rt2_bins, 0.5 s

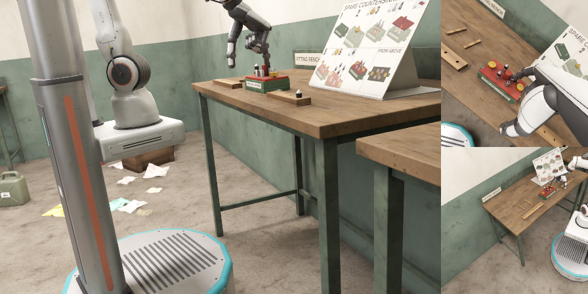R 407 -199 972, -11 10 -99, 99 -12 -12, 80, tips 21 6 177, 41 156 172, 8 57 91, -14 54 84, -31 53 77. Base. Camera -375 -1227 1058, 50 82 -28, 83 -55 -11

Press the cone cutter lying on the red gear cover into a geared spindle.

0 157 126 149 120 117 131 107 128 128 128 128 128 128 128 128 128 128 128 128 128 128 128 128 128 128
